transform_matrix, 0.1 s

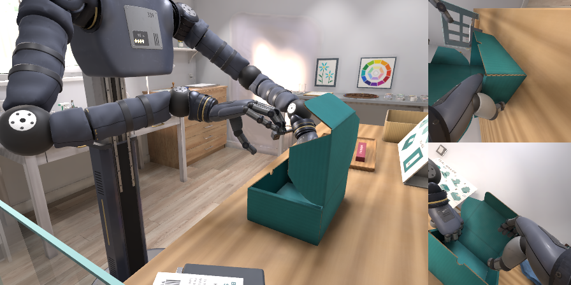R 529 -42 1025, 64 14 -75, 73 18 66, 68, tips 15 5 124, 21 88 126, 4 88 125, -12 88 122, -27 90 109. L 623 117 874, 58 2 -81, 3 100 4, 5, tips 13 -39 122, 22 -59 124, 3 -59 124, -12 -59 121, -27 -59 109. Base. Camera 755 -584 1195, -54 79 -29, 83 56 -2
right matrix: -0.228 0.730 0.644 0.529 0.974 0.182 0.138 -0.042 -0.016 0.658 -0.753 1.025; gripper: 0.068; thumb: 0.015 0.005 0.124; index: 0.021 0.088 0.126; middle: 0.004 0.088 0.125; ring: -0.012 0.088 0.122; little: -0.027 0.090 0.109
left matrix: -0.814 0.028 0.580 0.623 0.047 0.999 0.017 0.117 -0.578 0.041 -0.815 0.874; gripper: 0.005; thumb: 0.013 -0.039 0.122; index: 0.022 -0.059 0.124; middle: 0.003 -0.059 0.124; ring: -0.012 -0.059 0.121; little: -0.027 -0.059 0.109
base: 0.000 0.000 0.000

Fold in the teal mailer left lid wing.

right matrix: -0.289 0.771 0.567 0.541 0.957 0.251 0.147 -0.040 -0.029 0.585 -0.810 1.015; index: 0.021 0.089 0.125; middle: 0.004 0.089 0.125; ring: -0.012 0.089 0.122; little: -0.027 0.091 0.109
left matrix: -0.844 0.057 0.534 0.622 0.065 0.998 -0.004 0.116 -0.533 0.032 -0.846 0.884; gripper: 0.008; thumb: 0.013 -0.036 0.122; index: 0.023 -0.060 0.124; middle: 0.003 -0.062 0.124; ring: -0.012 -0.062 0.121; little: -0.027 -0.062 0.110
